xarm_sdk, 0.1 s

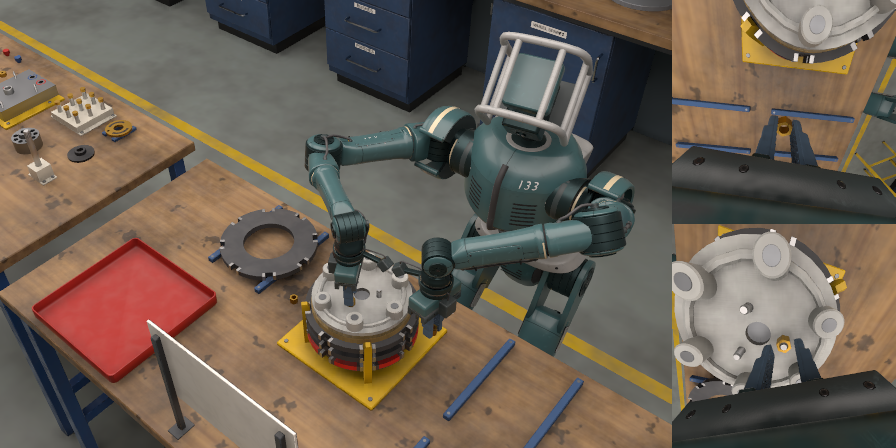R 501 -145 197, 0 0 -100, 87 49 -1, 29. L 486 70 228, 1 1 -100, -99 12 0, 18. Base. Camera 1380 628 1490, -54 -50 -68, -65 76 -3
right.set_servo_cartesian([501.3, -144.5, 196.9, -179.6, 0.1, 119.5])
right.set_gripper_position(227)
left.set_servo_cartesian([486.0, 69.7, 228.3, -179.8, 0.7, -96.7])
left.set_gripper_position(140)
base.move(0.0, 0.0, 0.0)

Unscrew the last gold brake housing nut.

right.set_servo_cartesian([500.9, -144.4, 180.2, -179.8, 0.1, 119.6])
left.set_servo_cartesian([485.6, 69.4, 228.5, -179.8, 0.7, -96.7])
left.set_gripper_position(1)
